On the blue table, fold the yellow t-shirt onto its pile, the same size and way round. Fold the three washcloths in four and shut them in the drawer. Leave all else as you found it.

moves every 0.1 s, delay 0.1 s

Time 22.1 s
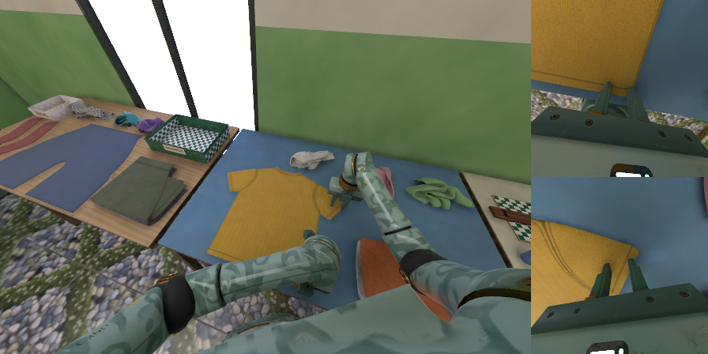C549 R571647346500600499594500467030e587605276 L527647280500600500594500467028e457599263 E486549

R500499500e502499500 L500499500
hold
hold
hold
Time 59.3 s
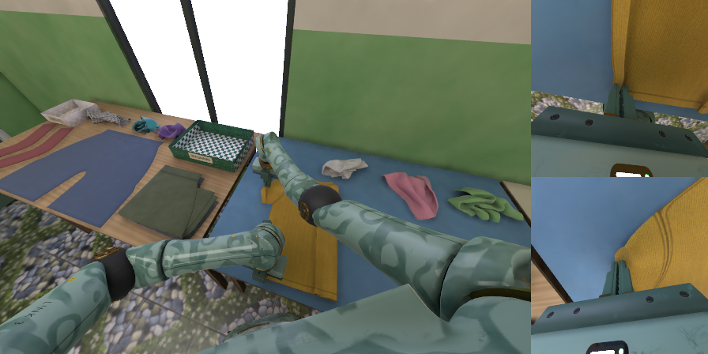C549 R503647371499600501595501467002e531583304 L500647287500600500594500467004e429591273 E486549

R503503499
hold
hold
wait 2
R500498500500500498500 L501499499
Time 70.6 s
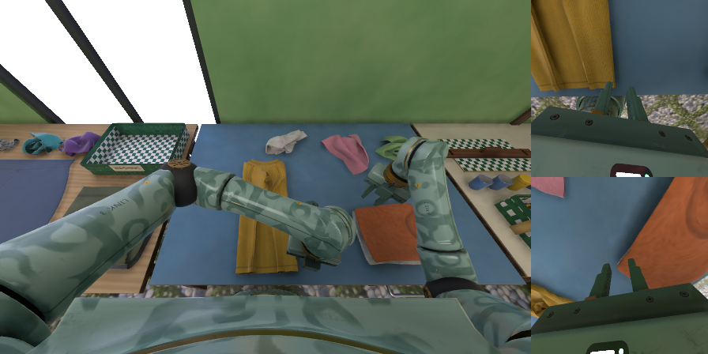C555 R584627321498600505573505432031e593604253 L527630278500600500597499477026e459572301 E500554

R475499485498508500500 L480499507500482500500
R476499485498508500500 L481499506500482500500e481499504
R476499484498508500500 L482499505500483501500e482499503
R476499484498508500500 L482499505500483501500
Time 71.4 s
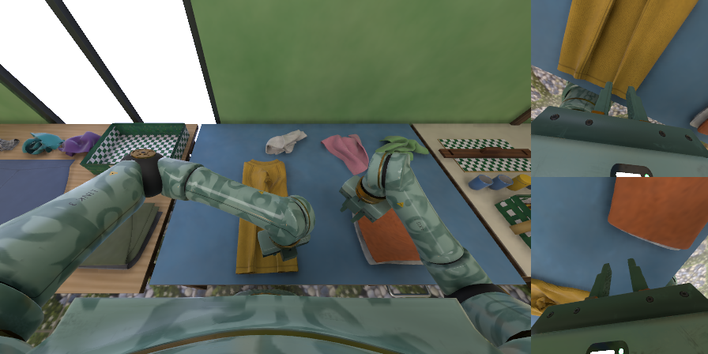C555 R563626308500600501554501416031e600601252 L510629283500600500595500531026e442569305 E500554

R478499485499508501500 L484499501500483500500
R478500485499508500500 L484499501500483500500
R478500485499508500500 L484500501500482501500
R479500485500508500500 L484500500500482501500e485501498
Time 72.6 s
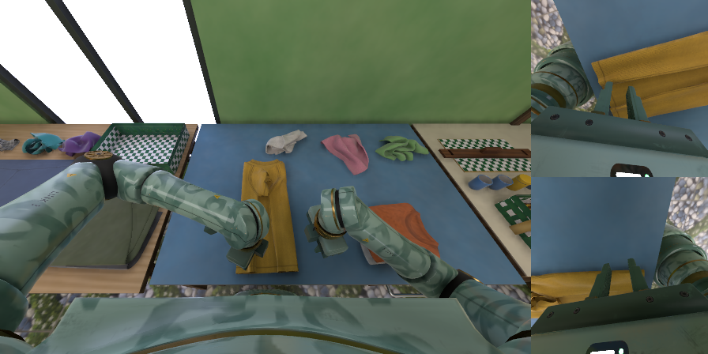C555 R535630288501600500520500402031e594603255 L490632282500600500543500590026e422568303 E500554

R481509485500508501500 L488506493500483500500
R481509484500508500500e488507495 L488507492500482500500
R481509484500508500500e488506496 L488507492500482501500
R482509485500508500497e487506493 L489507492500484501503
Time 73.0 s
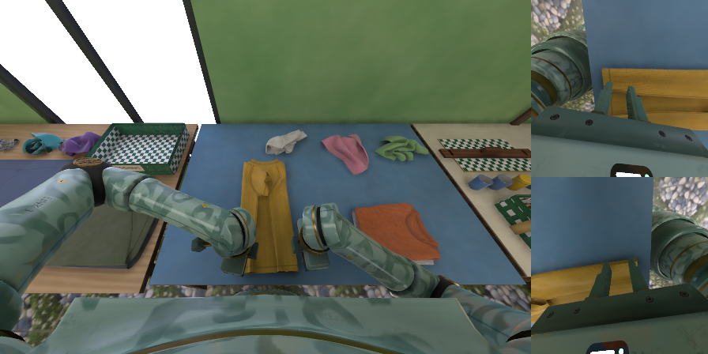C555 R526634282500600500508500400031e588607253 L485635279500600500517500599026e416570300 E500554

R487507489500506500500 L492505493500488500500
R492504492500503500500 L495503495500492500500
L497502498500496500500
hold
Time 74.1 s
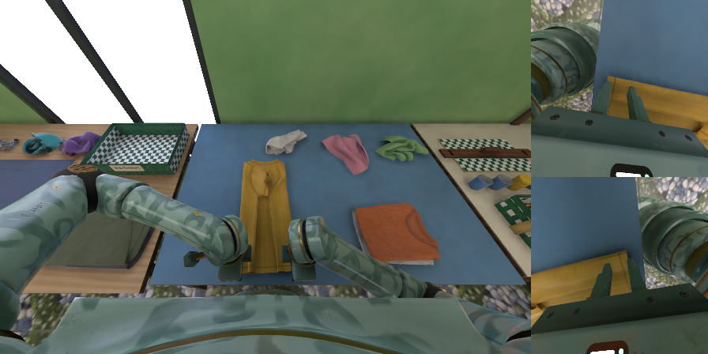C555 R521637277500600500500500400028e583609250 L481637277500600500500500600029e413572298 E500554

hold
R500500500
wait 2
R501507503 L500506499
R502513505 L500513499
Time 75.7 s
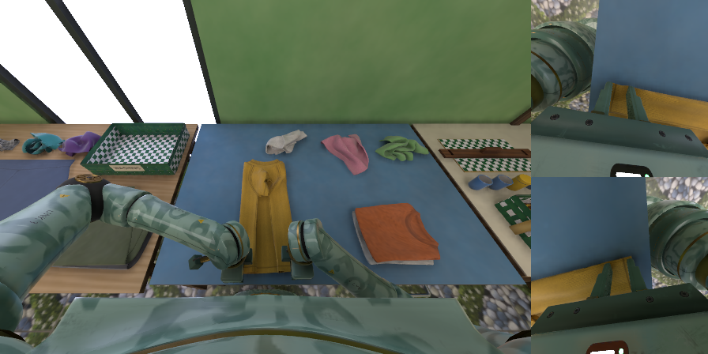C555 R522645279500600500500500400028e579612240 L482645276500600500500500600026e413577295 E500554

R500503500 L500502500500500500503
R500503500
R500503499 L500501500
L500502500
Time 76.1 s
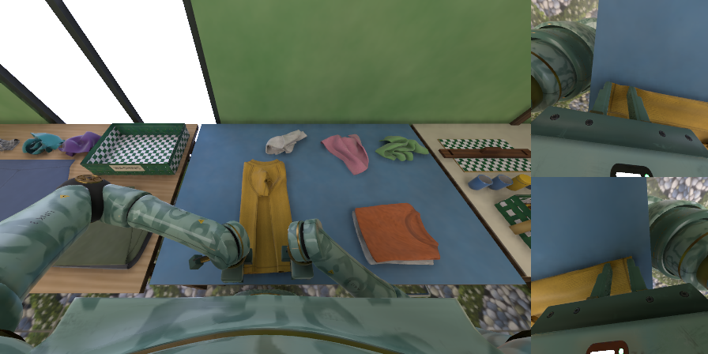C555 R522645279500600500500500400028e579612239 L482645277500600500500500600029e413577295 E500554

hold
hold
R500503500500500500496 L500502500500500500495
R500503501 L500502501
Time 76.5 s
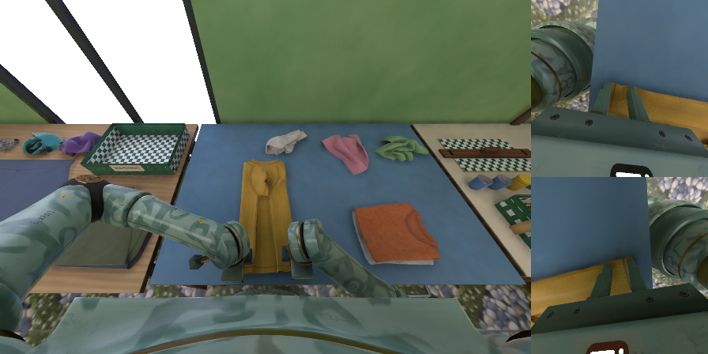C555 R522645279500600500500500400025e579612239 L482645277500600500500500600028e412577295 E500554

R501502502500500500496 L499502502500500500496
R501503502 L499502503
R500503502500500499495 L500502504500500501495
R500502503
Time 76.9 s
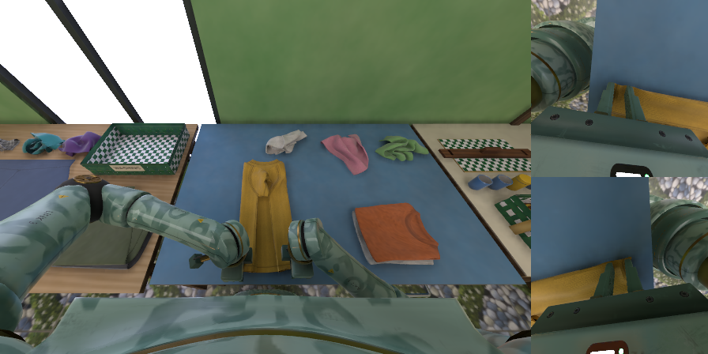C555 R522645280499600500500500400016e579612239 L482645277501600500500500600015e412577295 E500554

R501503503500500500496 L499502504501500500496
R501503503 L499502504
R501503502500500500497 L500502503500500500497
R501503503 L500503503
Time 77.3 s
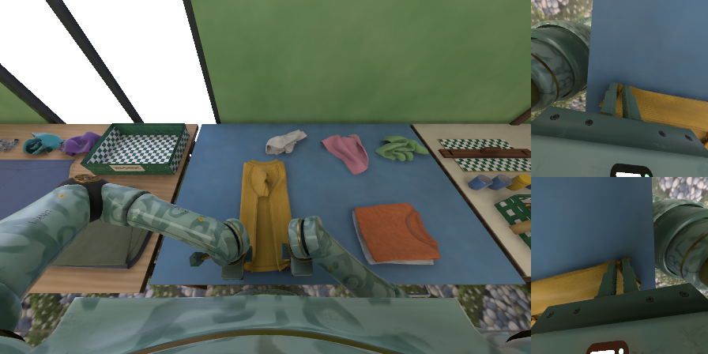C555 R522645281499600500500500400008e578612240 L482645278501600500501500600007e412577295 E500554

R501503503500500499497 L500502504500500501497
R500503503 L499502504
R500503503 L499503503
R501503504 L499502503
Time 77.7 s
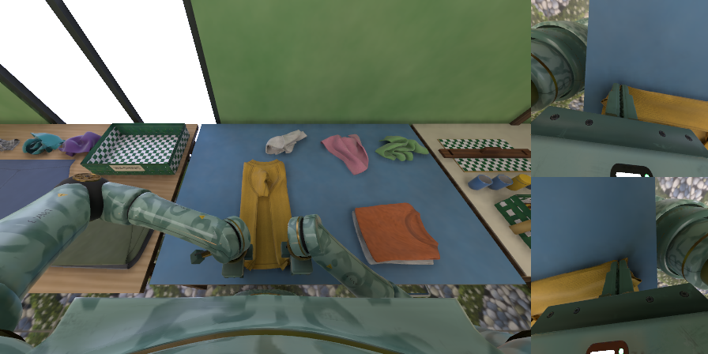C555 R522645282500600500500500400003e578612240 L482645279500600500501500600003e412576295 E500554

L499502503
hold
L500503502
R501502501
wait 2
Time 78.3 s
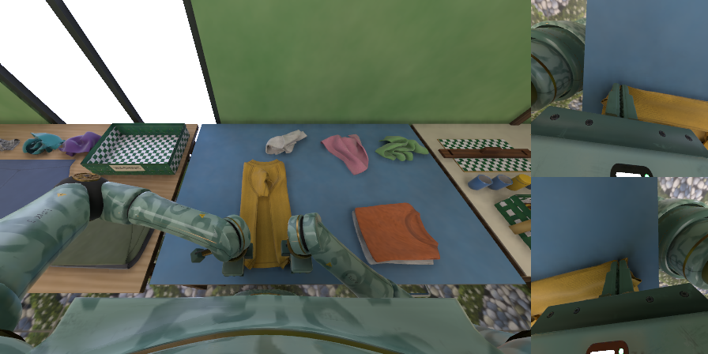C555 R522645283500600500500500400003e578612241 L482645280500600500501500600003e412576296 E500554

L499502501
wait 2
R500497502 L500496503
R500490505 L500490505500499500500
R501482508 L500482508
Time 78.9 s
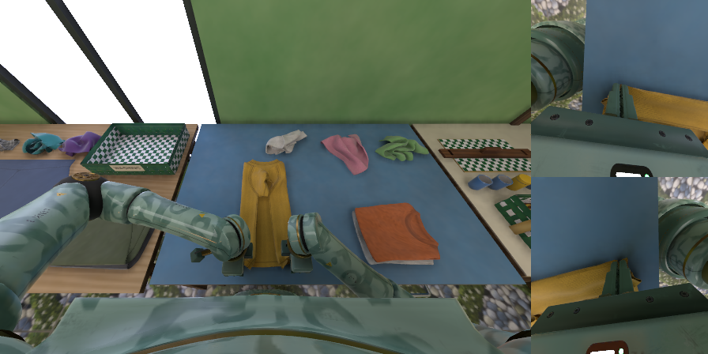C555 R522645283500600500500500400003e578612242 L482644280500600500501500600002e412575296 E500554

R501476510 L499475511
R500475511 L500473513501500500500
R499476513 L500475514
R499476515500500500500 L500476515
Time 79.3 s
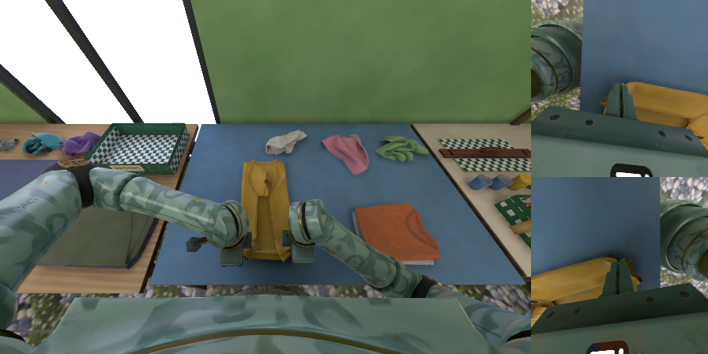C555 R522635287500600500500500400003e581608255 L481635285500600500500500600002e411568299 E500554

R500476516 L500475516
R500477516500500500500 L499476517
R500478517 L499478518501500500500
R500479519501500500500 L500479520
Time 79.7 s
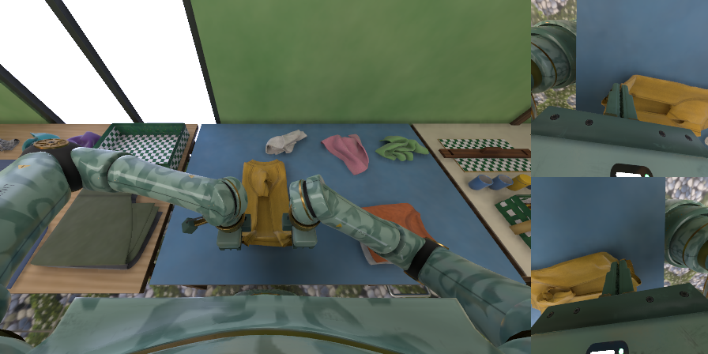C555 R522625294500600501500501400003e585600272 L481624292500600501500499600002e410559302 E500554

R500480521 L500479521
R499482522501500500500 L499481523501500501500
R499483522 L499483524
R499485524501500500500 L500485525501499500500
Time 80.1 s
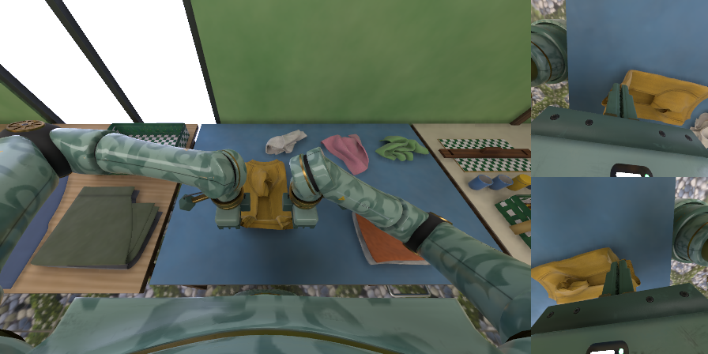C555 R521616303500600502500502400003e585592282 L481615301500600502500498600002e409552304 E500554

R499487525 L500487526e499495501
R499489525501500500500 L499489526502500500500
R499489526502500500500 L499490527
R499491527 L499491528
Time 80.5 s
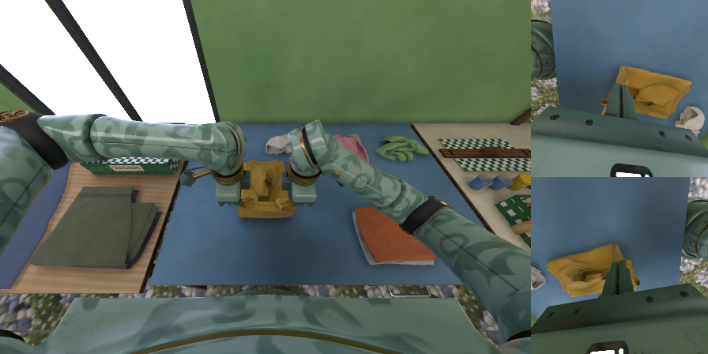C555 R521610313500600503500503400003e583586289 L481609312500600504499496600002e409548305 E500554

R499494527 L499493528501500500500
R499497528502500500500 L499496528502500500500
R499500528 L499499529
R499502528502500500500e491497504 L499503529
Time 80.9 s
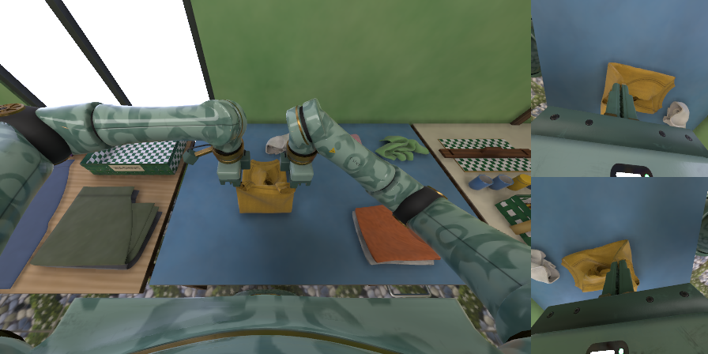C555 R521607326500600504500504400003e579583293 L481606325500600505500495600002e410546305 E500554

R500504527 L500505528502500500500
R499505527502500501500 L500506528
R499506527e483505500 L499507528502500500500
R499508527502500500500e480507498 L499508527
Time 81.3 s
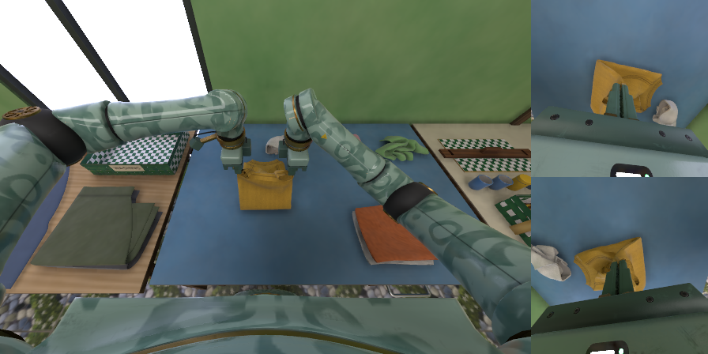C555 R521609338500600506500506400003e574583294 L480608338500600506500494600002e414549306 E500554

R499510526503500500500e478508497 L499510527502500500500
R499513525e477508496 L499513525
R499515523502500500500e475508495 L499516523502500500500
R499517522e474508494 L500518523
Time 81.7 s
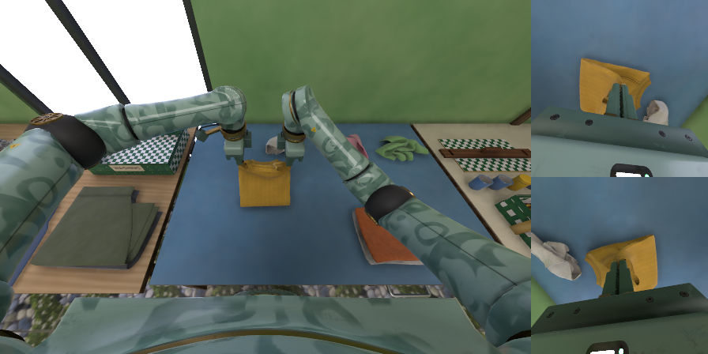C555 R520613350499600507500507400003e565585294 L480613350499600507500493600002e419552307 E500554

R500519521503500499500e474506494 L500520521502500500500
R500520519e474505493 L499521520
R500520518502501500500e475502495 L500521519502500500500
R500523517502501500500e479499497 L500523517503500500500
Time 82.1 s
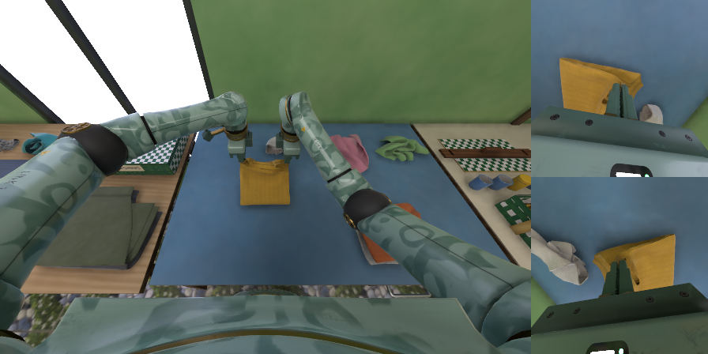C555 R520621359500600509500509400003e553587292 L480621360499600509500491600002e426557308 E500554

R500524516 L499524516
R500524514503500500500 L499524515502500500500
R500523512 L500524513502500500500
R500518508 L501519509
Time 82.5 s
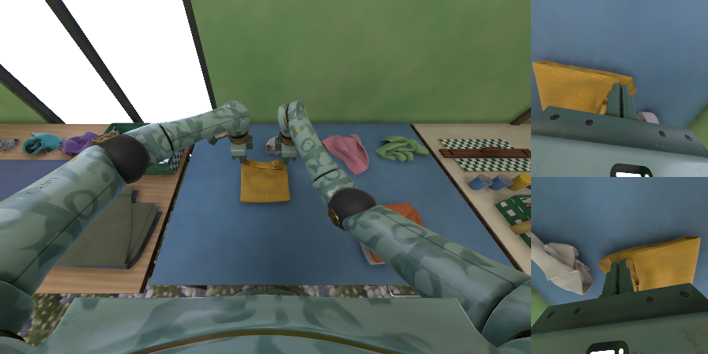C555 R520632366499599510500510401003e545585292 L480632367499599510500490599002e434562307 E500554

R500511505 L500512505502500500500
L500505502
hold
R500500500
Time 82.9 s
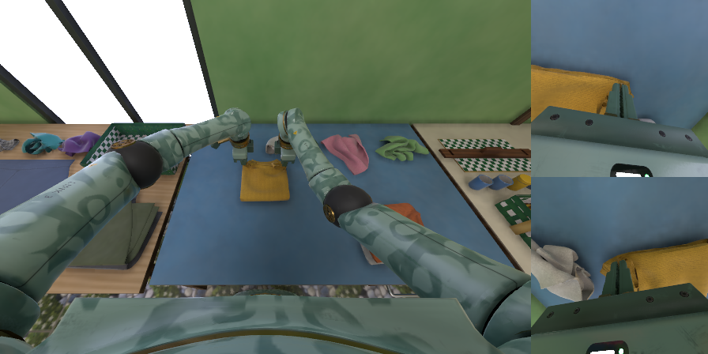C555 R520637368499599511500511401003e543583293 L480638370500599512500488599002e438565306 E500554

R500500500501500499500
hold
R500500499
hold
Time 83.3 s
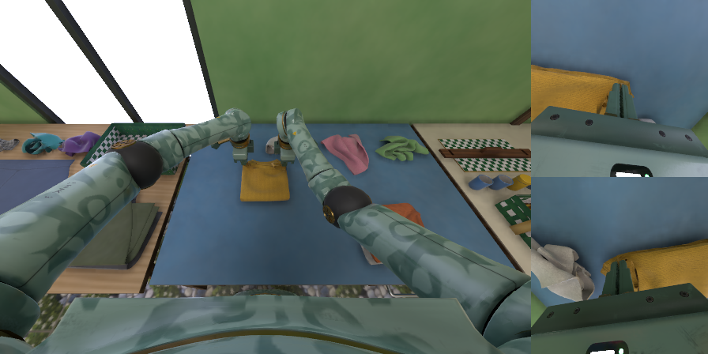C555 R520637368500599512500512401003e543584293 L480638370500599512500488599002e438565306 E500554

hold
R501500500
L501499500
R501499500
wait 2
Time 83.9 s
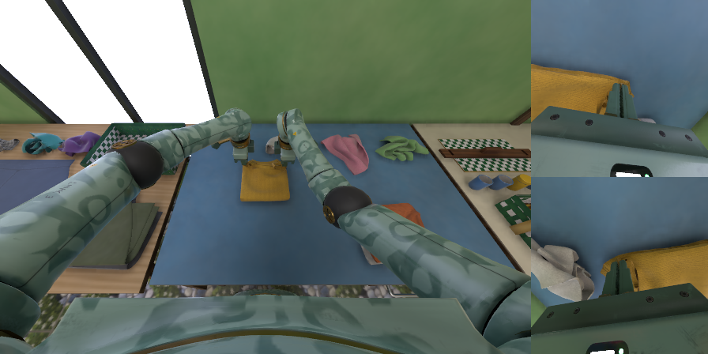C555 R520638368500599512500512401003e543584293 L480638370500599512500488599002e439565306 E500554

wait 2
R500502500 L500502499
R500505500 L500505499
R500505500 L500507500
R500505500500500500512 L500506500500500500513
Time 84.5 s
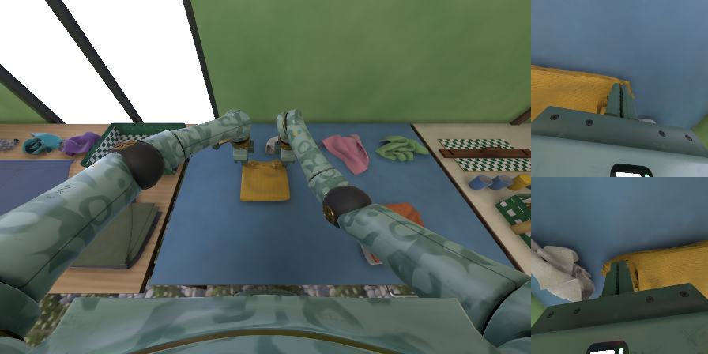C555 R520639369500599512500512401003e543583293 L480639370500599512500488599002e439566306 E500554

R500502501 L500503500
R500500503501500500509 L500500503502500500508
R500498509505500500500 L500498509505500500500
R499498514508500500500 L500497514507500500500
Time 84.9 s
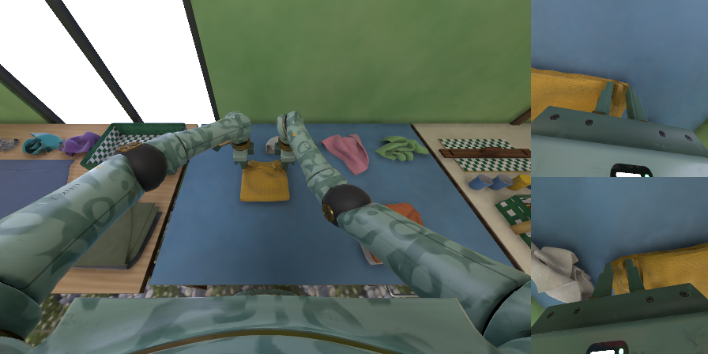C555 R520640369500599513500513401024e542583293 L480641370500599513500487599024e440566306 E500554

R499498517509500500500 L501498517509500500500
R499497517510500500500 L501498517510500500500
R499494512508500500500 L501494512508500500500
R499491507505500500500 L501490507505500500500
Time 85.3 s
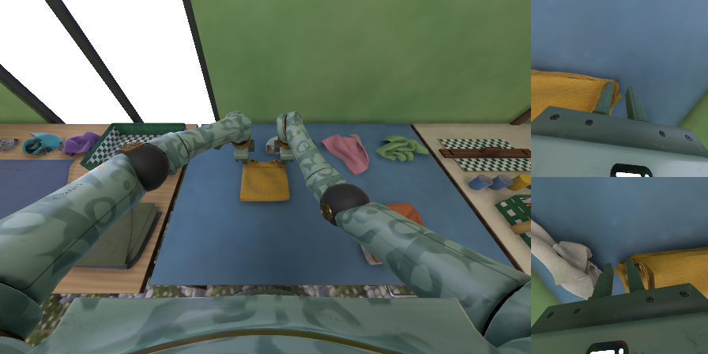C555 R520639376500597525500525403024e541582293 L480640377500597525499475597024e441566306 E500554

R500487502e504501501 L501487503
R500485499500500500500e506500501 L501485499
R501485497499500500500 L501484497499500500500
R500485496498500500500 L500485496498500500500
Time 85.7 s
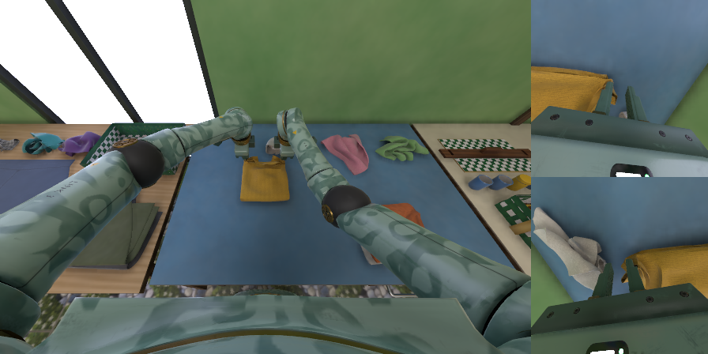C555 R520634378500596529500529404024e542583293 L481635379500596530499470596024e439564307 E500554

R500485495497500500500 L500485495497500500500
R500486496498500500504 L501485495497500500504
R501489496498500500500 L501488496
R501493497 L500493498499500500500
